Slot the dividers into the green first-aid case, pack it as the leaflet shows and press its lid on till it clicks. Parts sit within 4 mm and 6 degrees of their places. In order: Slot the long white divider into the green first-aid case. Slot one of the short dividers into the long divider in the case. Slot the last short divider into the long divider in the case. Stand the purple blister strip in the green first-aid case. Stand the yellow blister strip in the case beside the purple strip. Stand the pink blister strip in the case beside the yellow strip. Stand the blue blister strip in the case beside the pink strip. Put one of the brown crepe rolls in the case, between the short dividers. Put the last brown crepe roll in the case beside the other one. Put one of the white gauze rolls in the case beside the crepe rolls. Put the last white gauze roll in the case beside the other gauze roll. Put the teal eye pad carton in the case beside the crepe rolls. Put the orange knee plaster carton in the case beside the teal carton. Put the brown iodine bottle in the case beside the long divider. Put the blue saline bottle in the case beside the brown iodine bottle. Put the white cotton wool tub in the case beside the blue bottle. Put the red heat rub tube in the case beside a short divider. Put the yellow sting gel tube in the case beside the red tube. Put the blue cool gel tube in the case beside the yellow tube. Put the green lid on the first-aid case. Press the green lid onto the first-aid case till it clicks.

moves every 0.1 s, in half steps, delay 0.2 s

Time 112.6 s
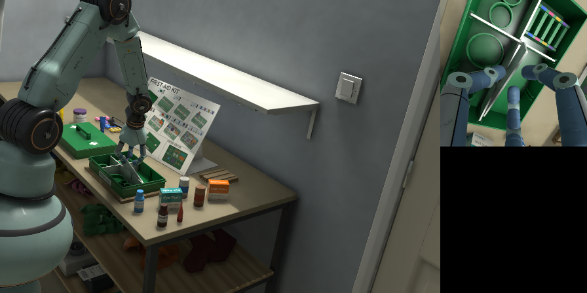C522 R443668619489596527580493559026t500479647i518510646m482510646e429534564

R500506504500498500500
R500506504
R498508502
R498508502
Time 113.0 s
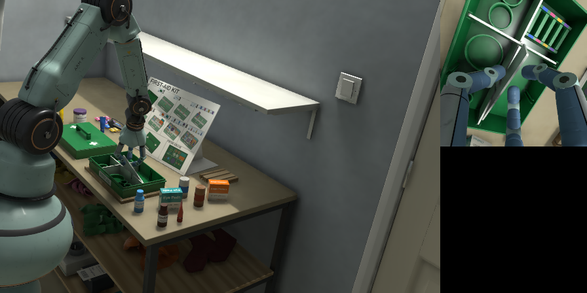C522 R443670620489596526580493560026t500479647i518510646m482510646e430535566

hold
R500504502
R500504502
R500504500
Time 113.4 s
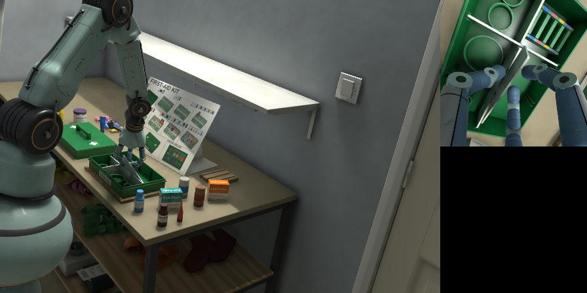C522 R443671620489596526580493560026t500479647i518510646m482510646e430536567

R500504500
hold
hold
hold
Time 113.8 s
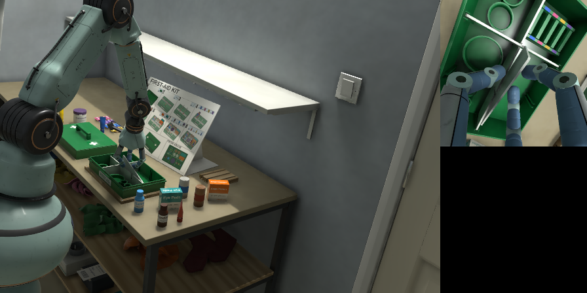C522 R443672621489596526580493560026t500479647i518510646m482510646e430536567

Rt500506499i496498500m504498500
hold
Rt500505500i496498500m504498500
Rt500504500i496498500m504498500
Rt500504500i496498500m504498500
Rt500504500i496498500m504498500
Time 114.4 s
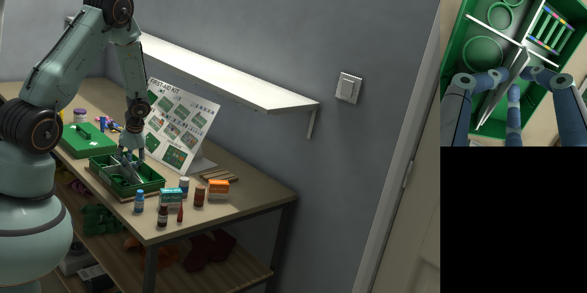C522 R443672621489596526580493560017t500485646i515508646m485508646e430536567

Rt500504500i496498500m504498500
Rt500504500i496497500m504497500
Rt500499500i496497500m504497500
Ri500500499m505497500
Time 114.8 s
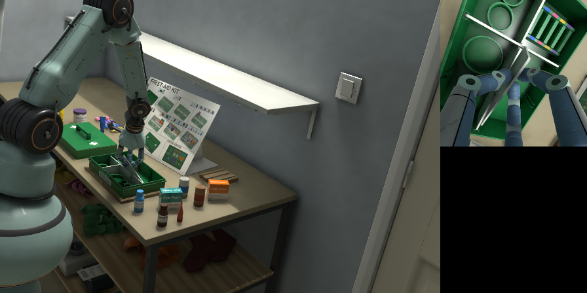C522 R443672621489596526580493560007t500489647i510506647m490506647e430536567

Ri501500499m505496499
Rt500506497i494496496m506496496
Rt500513494i485491492m513492490
Rt500518490i479488486m519489484
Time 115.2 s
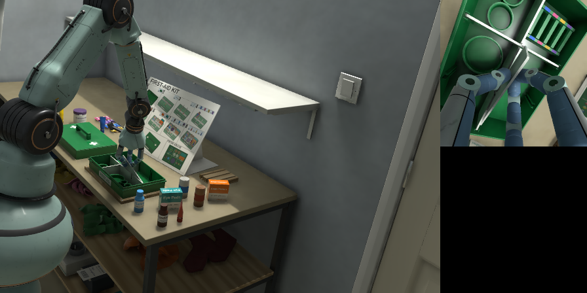C522 R443672621489596526580493560005t500487647i509506646m493505648e430536567

Rt500518491i480488486m519488485
hold
hold
hold
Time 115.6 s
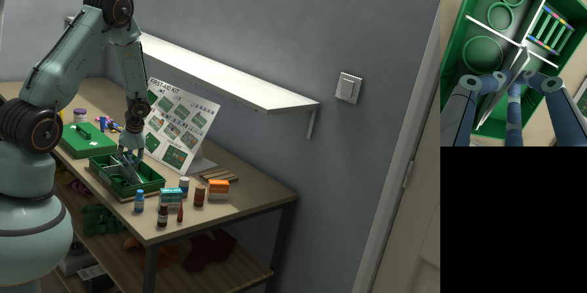C522 R443672621489596526580493560000t500490646i506504645m495504646e430536567

R502492502
R504484504496500500500t500516490
R504480506490500497500
R502482506484500495500
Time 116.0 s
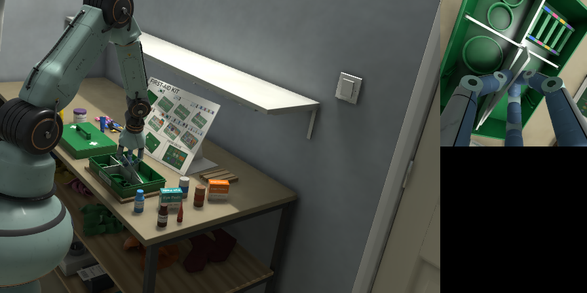C522 R443671621489596526580493560000t500491646i506504645m495504646e430536566

R502484504481500492500
R502486504480500494500
R504486504480500494500
R502488504480498494500
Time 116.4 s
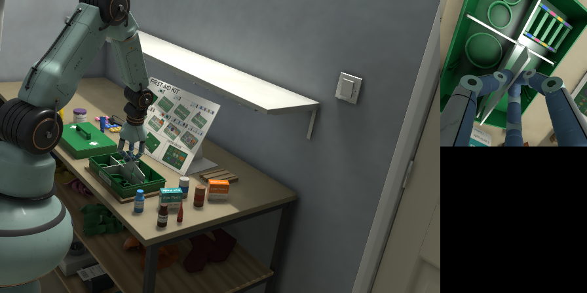C522 R444668621492598516579496561000t500491646i506504645m495504646e427535567

R502486504481498492500
R502488504480498494500
R502492502488500497500
hold
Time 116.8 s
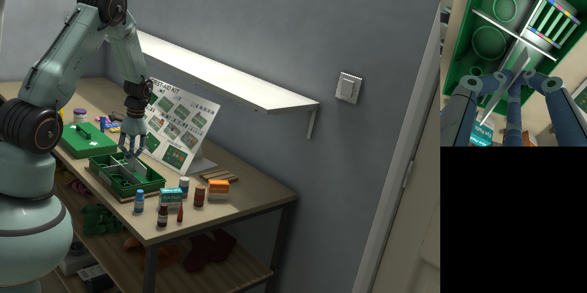C522 R444664622498600499579502562000t500491646i506504645m495504646e425536570

hold
hold
R504502498500524498500
R510502495500548496500
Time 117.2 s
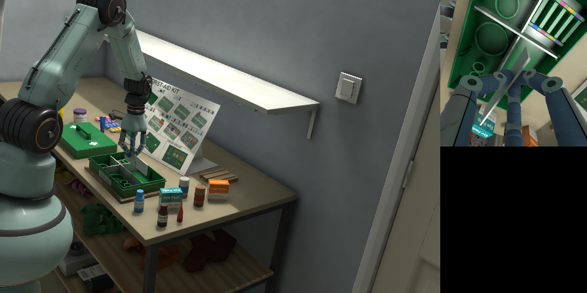C522 R445664622498600496579504561000t500491646i506504645m495504646e425536571

R515500493502558496500
R515500493504562496500
R515502493504562498500
R515502493504562498500
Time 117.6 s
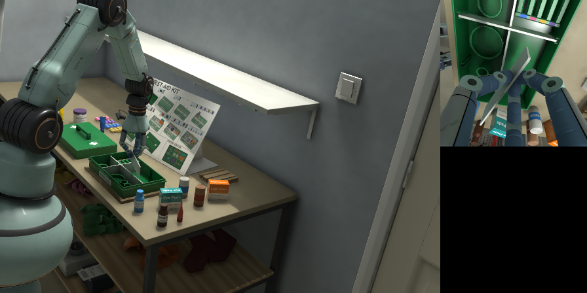C522 R447664621500600497595501531000t500491646i506504645m495504646e425536570

R515500493504562498500
R513500493502562498500
R513500493502562498500
R515500493504562498500
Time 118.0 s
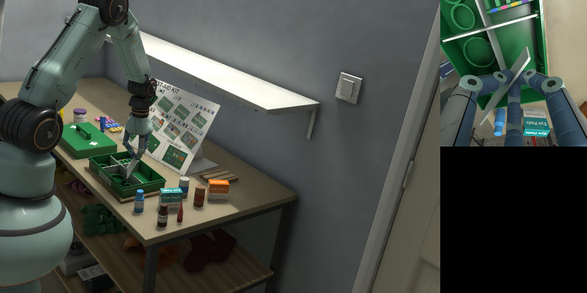C522 R451664619500600500598500478000t500491646i506504645m495504646e427535568

R515502493506562498500
R513502493504560500500
R512500495504554500500
R510500495504544500500
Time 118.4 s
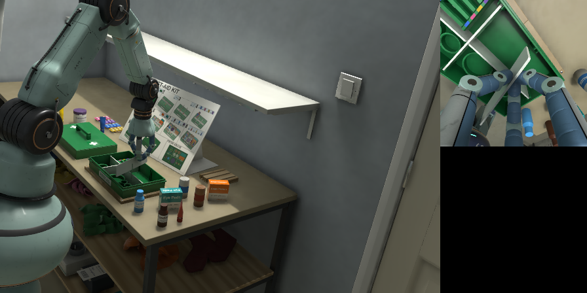C522 R453664618502600503581501441000t500491646i506504645m495504646e428535567

R506500496502526500500
hold
hold
hold
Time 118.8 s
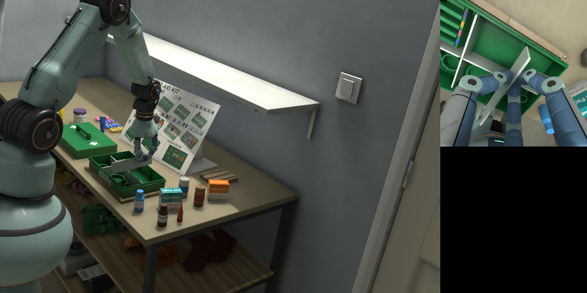C522 R455664617502600505562502421000t500491646i506504645m495504646e428535566

R500504498
R502506496500498500500
R502504496
R500504498
R500508500
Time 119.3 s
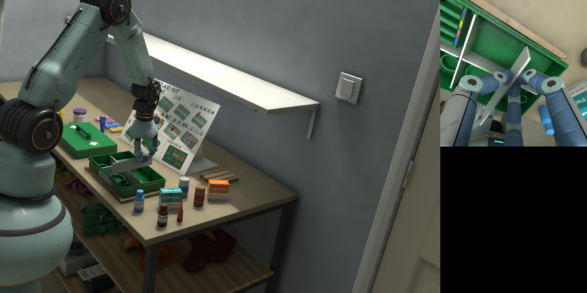C522 R455665617502600505562502422000t500491646i506504645m495504646e429535566

R500514500
R498514498
R498512498502500500500
R498508500
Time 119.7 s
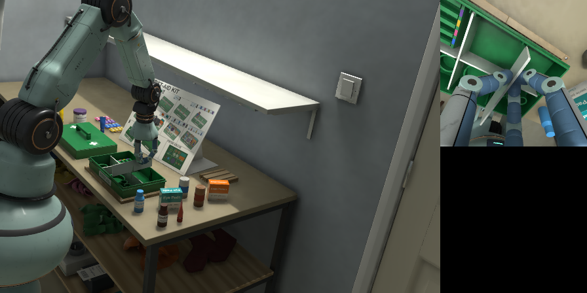C522 R455667616502600504562502422000t500491646i506504645m495504646e430536567

R498504500500500502500
R500508500496500504500
R502512500493500507500
R502514500493500507500
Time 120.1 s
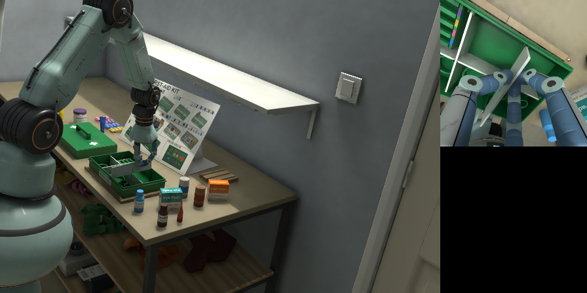C522 R455669616501600505563503422000t500491646i506504645m495504646e430537568

R502512500493500507500
R502508502
hold
hold
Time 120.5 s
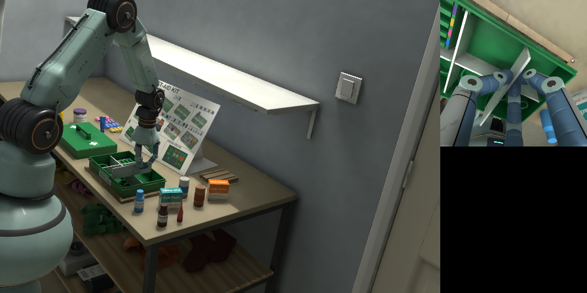C522 R456672617496600500562503422000t500491646i506504645m495504646e433540571

hold
R500512500
R500522498
R500524498
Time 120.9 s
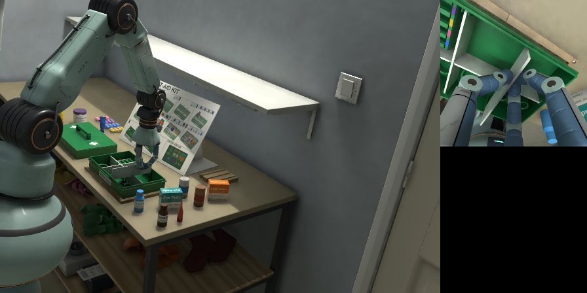C522 R456672617496600500562503422000t500491646i506504645m495504646e433540571

R500520500
R498518500
R498518500
R498518500
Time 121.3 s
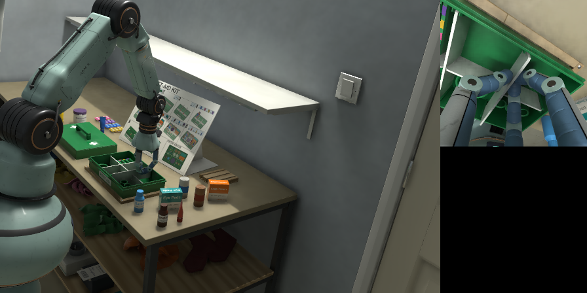C522 R456677617496600500562503422000t500491646i506504645m495504646e434544574

R500516500
R500510498
hold
hold
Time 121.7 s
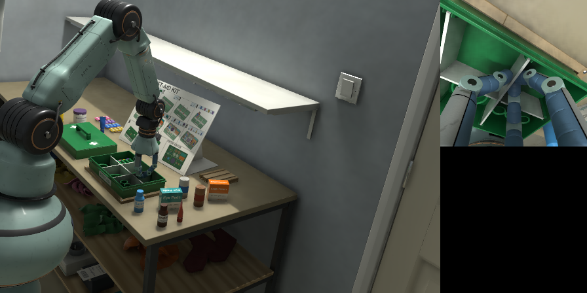C522 R456680617496600500562503422000t500491646i506504645m495504646e435545575

Rt500512493i485491490m514491489
Rt500504498i495497497m505497497
Rt500499500i501500500m499500500
Rt500497500i503501500m498501500
Rt500495500i504502500m496502500
Rt500494500i506503500m494503500
Ri505502501m494503500
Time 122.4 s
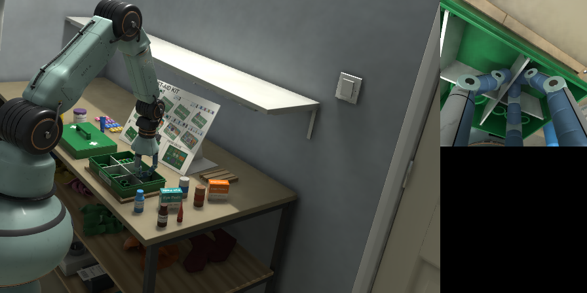C522 R456680616496600500562503422005t500487646i508505645m493505646e435545575

Rt500499500i504502501
Rm497501501
hold
Rm497501501
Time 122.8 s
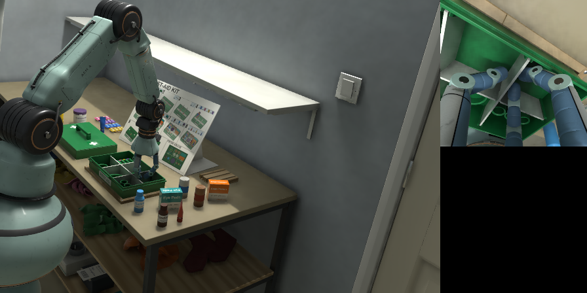C522 R456681616496600500562503422016t500484646i514508646m487508646e435546575

hold
Ri501500500
Rm497500501
Rm496500501
R500492500
R500482500
R500470500m497501501
R500460500m501500500
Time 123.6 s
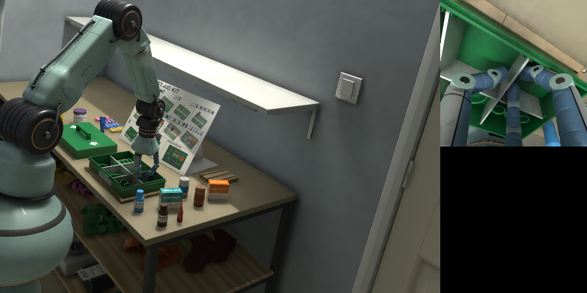C522 R456679617496600500562503422017t500484646i514508646m485508647e435545575

R500448500
R500446500
R500466502
R500488502
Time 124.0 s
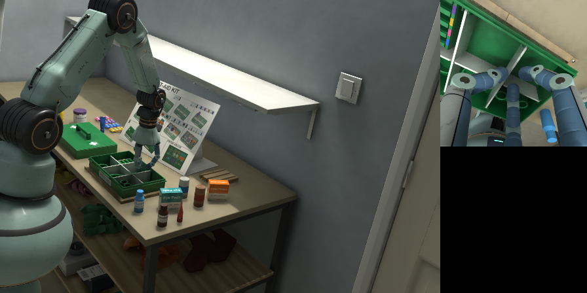C522 R456670616496600500562503422018t500484646i514508646m485508647e433540570

hold
hold
R500482500
R500464500
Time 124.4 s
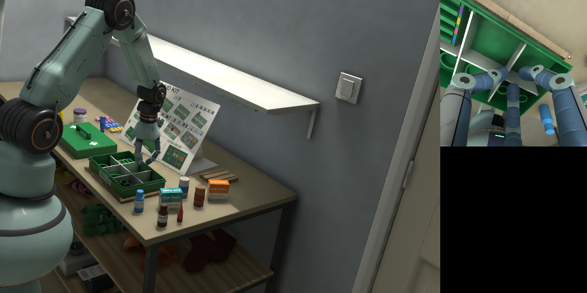C522 R456667617496600500562503422017t500484646i514508646m485508647e431538568

R500460500
R500468500
R502482500
hold
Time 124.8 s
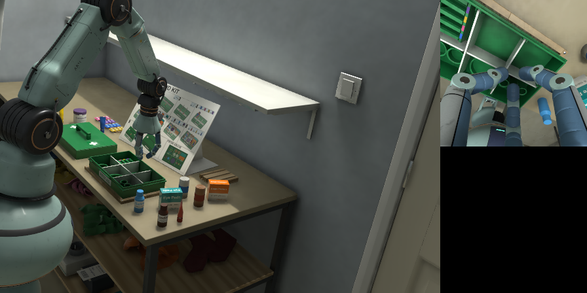C522 R456659617496600500562503422017t500484646i514508646m485508647e429534565

hold
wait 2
B500502500
B500504500
B500506500
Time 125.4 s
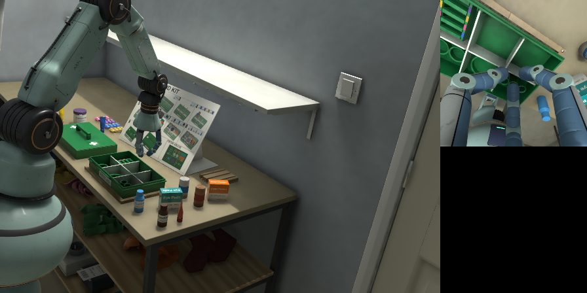C522 R456659616496600500562503422017t500484646i514508646m485508647e429534564

B500507500
B500509500
B500511500
B500514500
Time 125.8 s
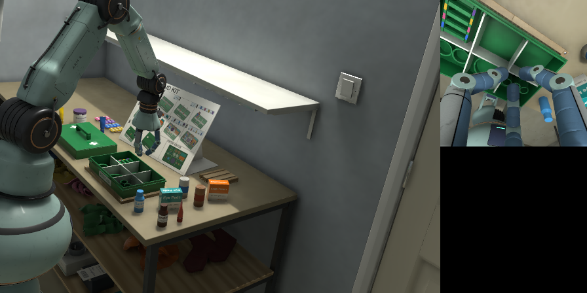C522 R454659618496600500562503422017t500484646i514508646m485508647e427534566

B500515500
B501517500
B501518500
B500520500
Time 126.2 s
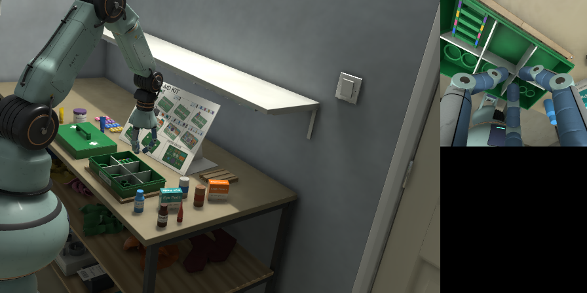C522 R450659623496600500562503422017t500484646i514508646m485508647e423534572

B500522500
B500524500
B500525501
B501526501
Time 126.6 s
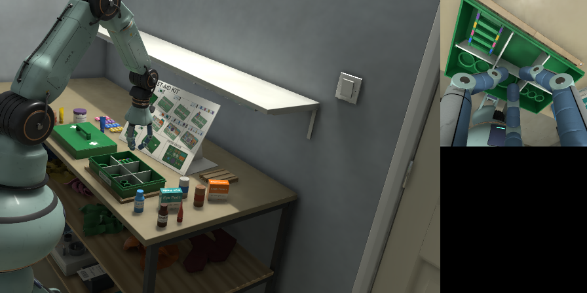C522 R445658631496600500562503422017t500484646i514508646m485508647e417534580

B501528500
B501530500
B500531500
B500532500
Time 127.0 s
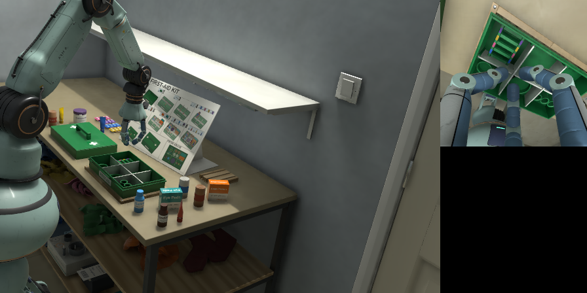C522 R439658639496600500562503422017t500484646i514508646m485508647e412534587

B500533500
R500500500 B501534500
B501535500
B501536500
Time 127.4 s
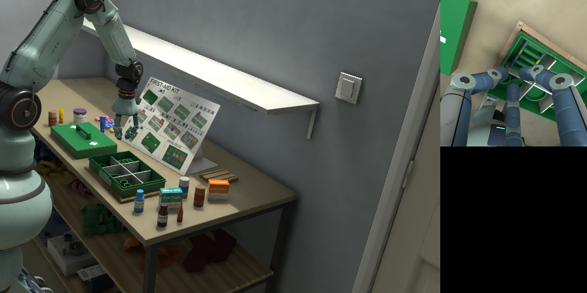C522 R430658650496600500562503422017t500484646i514508646m485508647e403534597

B500537500
B500538501
B500538501
B501539500
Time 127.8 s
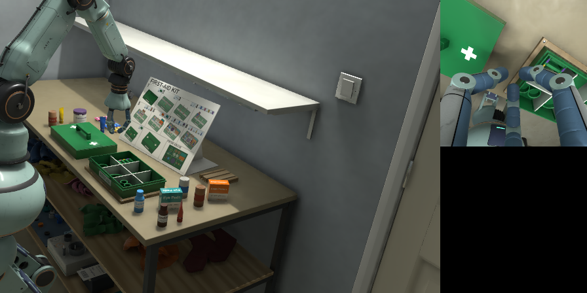C522 R419659664496600500562503422017t500484646i514508646m485508647e391534613

B501539500
B501539500
B501540500
B500541500
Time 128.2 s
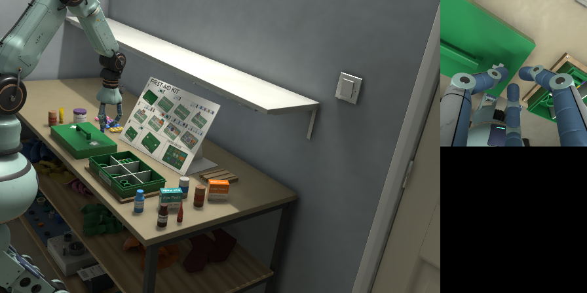C522 R408659678496600500563503422017t500484646i514508646m485508647e380534627

B500541500
B501540500
B501541501
B501540501
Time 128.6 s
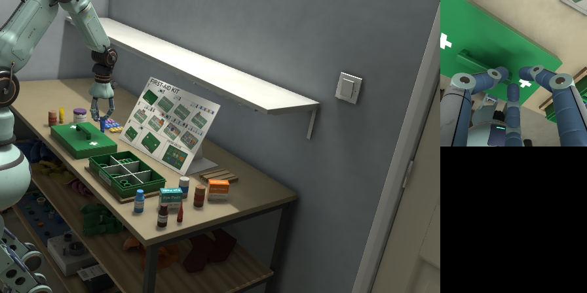C522 R397659692496600500563503422017t500484646i514508646m485508647e369534641

B500540500
B500540500
B501540500
B501539500
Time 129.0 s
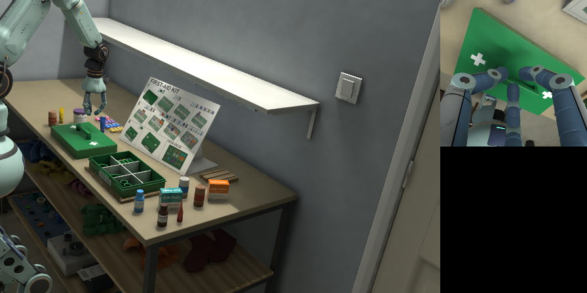C522 R386659706496600500563503422017t500484646i514508646m485508647e358534655

B501539500
B500538500
B500537501
B500536501
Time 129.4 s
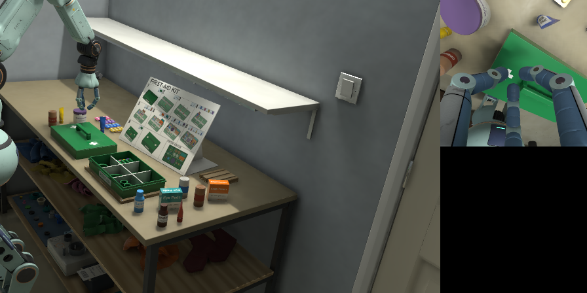C522 R377659718496600500563503422017t500484646i514508646m485508647e350534665

B501535500
B501534500
B501533500
B500532500
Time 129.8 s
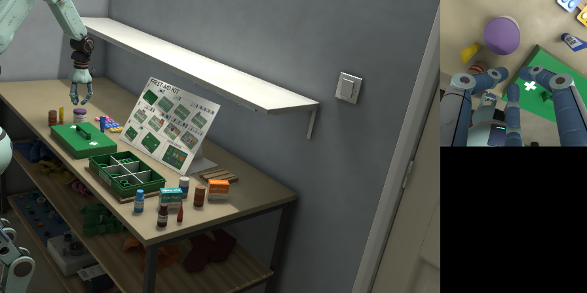C522 R367659730496600500563503422017t500484646i514508646m485508647e340534678

B500530500
B500529500
B501528500
B501527500
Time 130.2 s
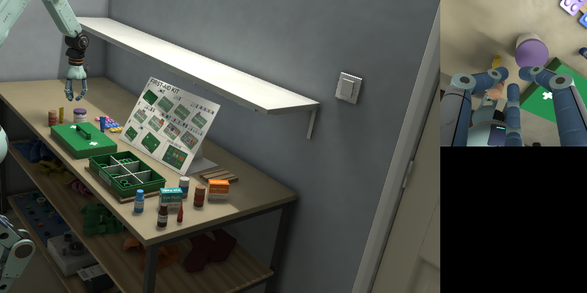C522 R357659743496600500563503422017t500484646i514508646m485508647e330534691

B501525500
B500524500
B500522501
B500521501
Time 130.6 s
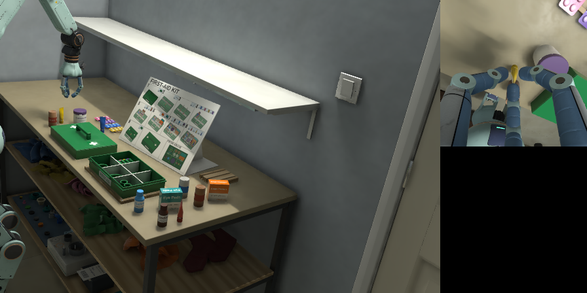C522 R351659752496600500563503422017t500484646i514508646m485508647e323534700

B500518500
B500517500
B500515500
B501513500
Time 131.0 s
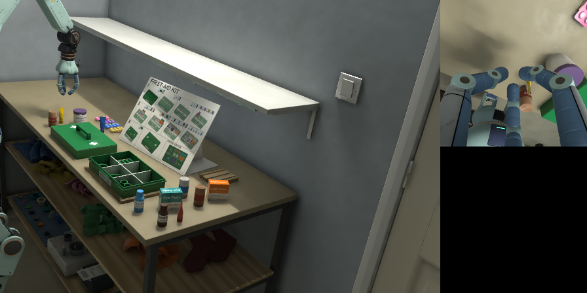C522 R345659759496600500563503422017t500484646i514508646m485508647e318534707

B501512500
B500510500
B500508500
B500506500
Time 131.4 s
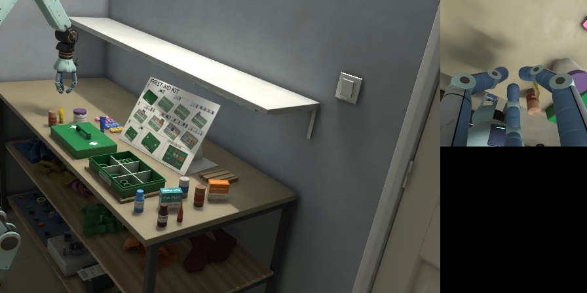C522 R342659763496600500563503422017t500484646i514508646m485508647e315534711

B500504500
hold
hold
hold
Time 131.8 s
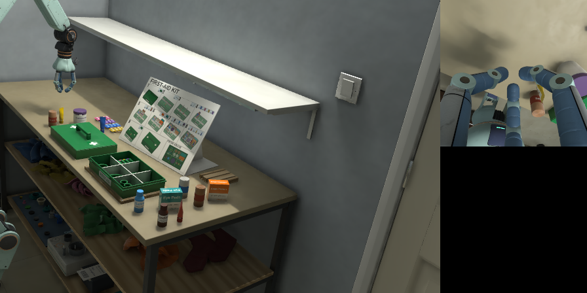C522 R340659765496600500563503422017t500484646i514508646m485508647e313534712

Rt500512496i505503499m496503499
Rt500518489
Rt500518489i505503500m495503499
Rt500515489i507504501m494504500
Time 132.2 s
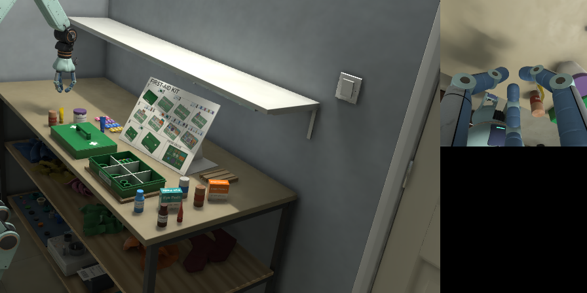C522 R340659765496600500563503422017t500486645i515509646m485508646e313534712

Rt500512492i507504501m493504501
Rt500511493m494504501
Rt500510493
Rt500509489i502501500
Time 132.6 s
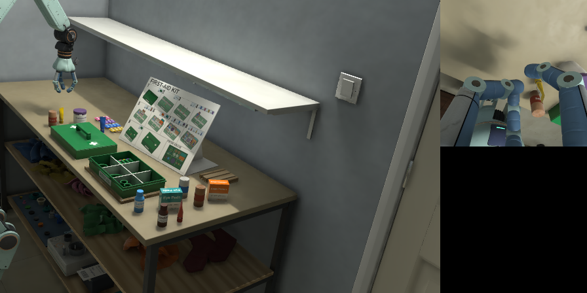C522 R340659765496600500563503422027t500510631i524514646m477513646e313534712

Rt500504495
Rt500501498
Rt500500498
Rt500500498
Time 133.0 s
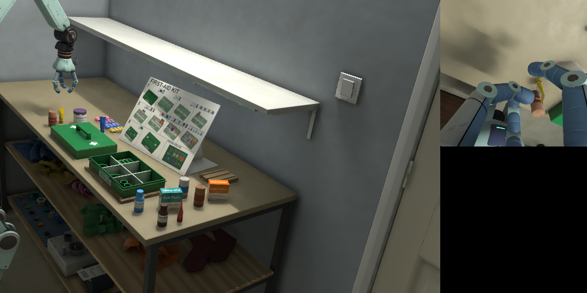C522 R340659765496600500563503422037t500520622i526515646m474515647e313534712

R504500498500496500500t500499500
R525496490502478498500t500500499
R550492482504456494500
R572494474507436491500
R585498467507424489500t500501498
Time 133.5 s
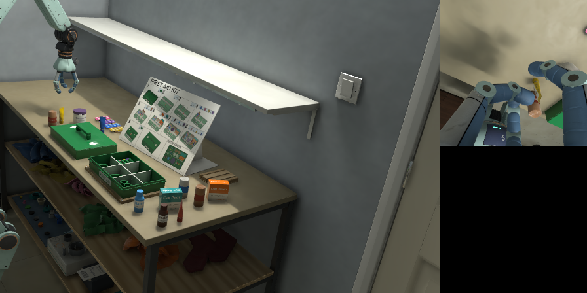C522 R344658764497600501571503430037t500519620i526515646m474515647e315533711

R591500465505418486500
R591500465503416486500t500501498
R593502465501416484500t500501498
R595504466499416484500t500501498
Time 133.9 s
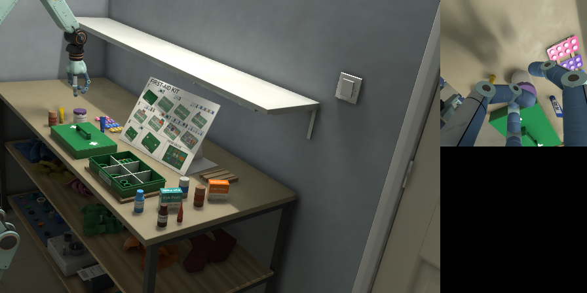C522 R360657758503600505596499472038t500520618i526515646m474515647e319534707

R597512472495420488500t500501498
R594524480491426491500t500500499
R585542493488440501500t500500501
R572556506485458511500t500500502
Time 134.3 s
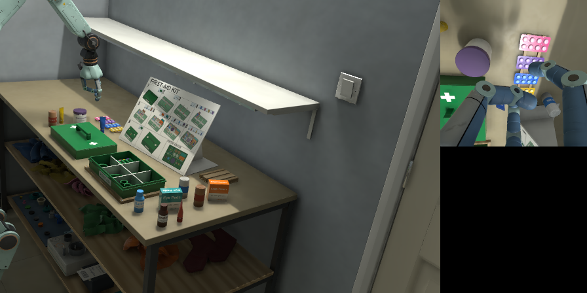C522 R383659750509599508591489540039t500522615i526515646m474515647e331539705

R555564516485478517500t500500503
R540566525482492519500t500500503
R526560522485500517500
R515546515491502511500t500500499
